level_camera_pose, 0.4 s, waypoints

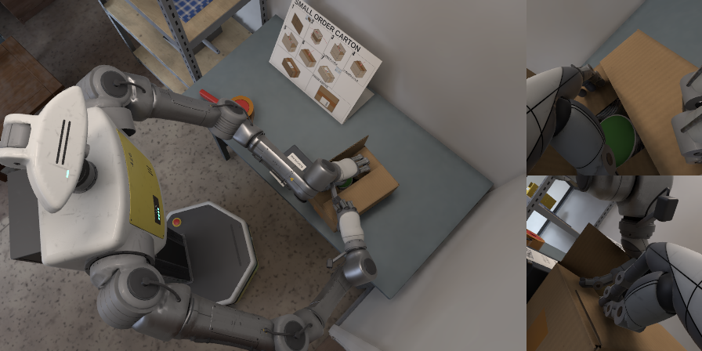R 166 1248 297, -8 76 64, -10 -65 75, 0, tips 19 51 132, 27 57 136, 7 52 135, -11 51 131. L 196 1273 400, -1 100 0, -86 0 -51, 104, tips 6 37 116, 25 -138 116, 7 -140 115, -11 -140 112. Base. Camera 1374, -7 95 32, 100 7 0
R541812324492576564490435575000t500500500i500500500m500500500r500500500 L549818350499600500414500449104t500500500i500500500m500500500r500500500 B500500500

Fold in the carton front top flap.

R541814324492577564491436576000t499499500i497491497m500498499 L549801350499600500413499450104t501489509i500511510m500510509r500511510
